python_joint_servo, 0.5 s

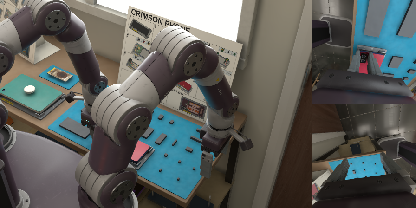R joints 18 18 31 102 0 29 -108, 396 -301 102, 1 0 -100, -100 1 -1, 94. L joints -22 21 38 107 1 14 -70, 349 69 39, 0 0 -100, 100 -3 0, 24. Torso joints 716. Base. Camera -397 -586 1066, 63 38 -67, 52 -85 1
right.servo_j([0.322, 0.307, 0.540, 1.788, 0.003, 0.500, -1.882])
right.gripper.move(0.094)
left.servo_j([-0.390, 0.361, 0.668, 1.863, 0.011, 0.248, -1.218])
left.gripper.move(0.024)
torso.move(0.716)
base.move(0.000, 0.000, 0.000)

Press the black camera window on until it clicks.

left.servo_j([-0.424, 0.355, 0.656, 1.859, 0.011, 0.269, -1.184])
